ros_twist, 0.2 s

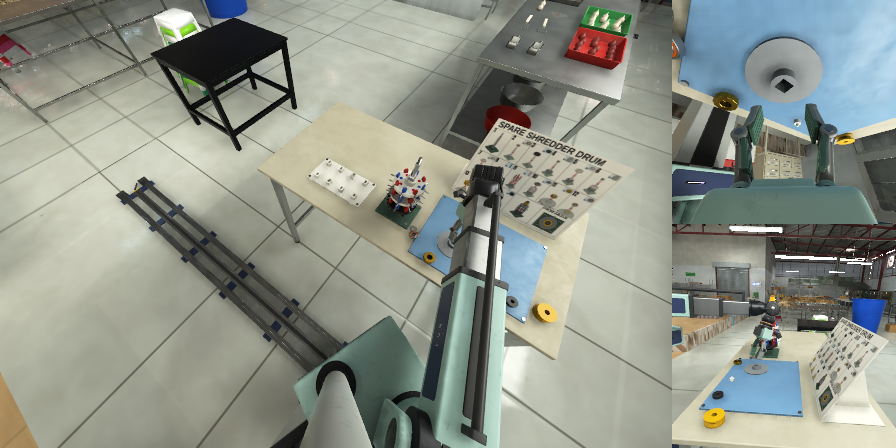R 549 289 74, -16 -34 -93, 91 -41 0, 54. Base. Camera -10 226 783, 26 42 -87, 85 -53 0

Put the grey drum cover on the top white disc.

twist: {linear: {x: 0.004, y: -0.003, z: -0.075}, angular: {x: 0.00, y: 0.00, z: 0.00}}
gripper: {position: 0.054}
cmd_vel: {linear: {x: 0.000, y: 0.000}, angular: {z: 0.00}}
